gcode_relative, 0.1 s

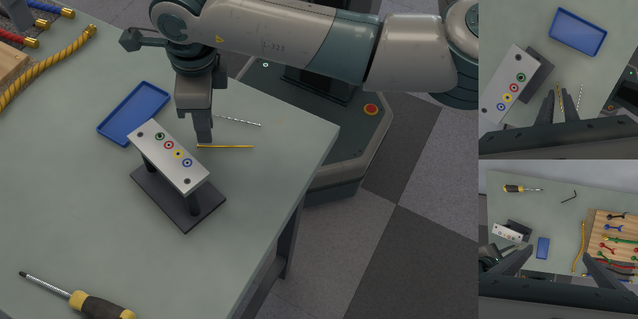R 695 -198 304, 0 0 -100, 0 -100 0, 128. L 586 43 55, 0 0 -100, -86 -50 0, 19. Camera 932 340 689, -44 -29 -85, -52 86 -3

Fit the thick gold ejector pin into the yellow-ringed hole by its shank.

T2 G91 G1 X-0.1 Y-0.1 Z-8.2 A0.1 B0.1 C0.1 S11.6
